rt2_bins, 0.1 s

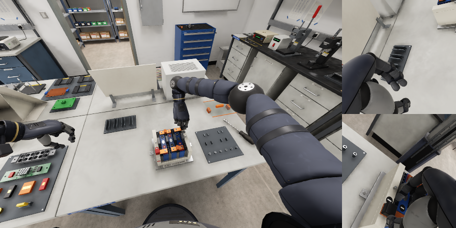R 526 -90 146, -2 2 -100, -99 -15 2, 17, tips 15 25 124, 15 68 125, 7 45 64, -10 43 57, -22 41 51. L 392 400 242, -1 0 -100, -82 57 1, 19, tips 15 -30 124, 24 -64 125, 7 -64 125, -10 -40 66, -22 -39 60. Base. Camera 129 -4 676, 67 -4 -74, -5 -100 0

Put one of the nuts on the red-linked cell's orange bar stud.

0 127 123 130 128 127 120 205 128 128 128 128 128 128 127 128 130 128 127 131 129 127 130 128 128 128 128 128 128 204 128 128 128 128 128 128 128 128 128 128 128 128 128 128 128 128 128 128
